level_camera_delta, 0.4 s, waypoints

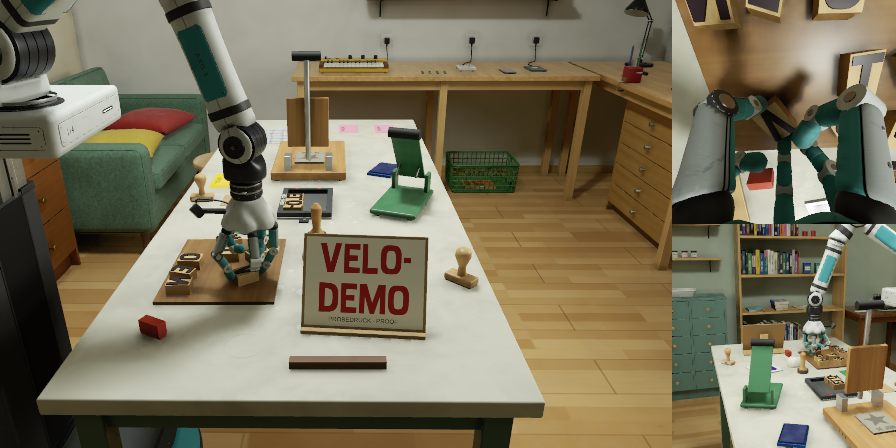R -166 525 982, 0 100 0, 84 0 55, 33, tips 0 -45 147, 25 -8 109, 8 12 148, -8 12 147, -25 -8 108. Base. Camera 558, 0 40 91, 100 0 0

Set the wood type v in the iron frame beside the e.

R500487500500500500486t500513496i500501500m499495497r500495497l500500500 B500500500
